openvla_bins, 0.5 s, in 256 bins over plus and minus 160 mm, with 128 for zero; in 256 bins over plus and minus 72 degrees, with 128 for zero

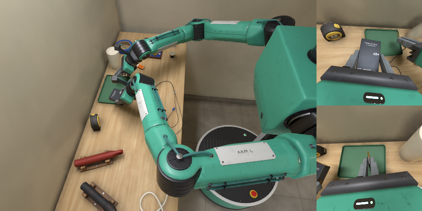R -216 -158 1012, -66 47 58, -7 -81 58, 8. L -174 -45 902, -56 17 81, 35 -84 42, 60. Camera 1625, -1 -55 -83

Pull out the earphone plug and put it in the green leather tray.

119 141 154 130 126 128 0 121 127 134 121 126 137 115
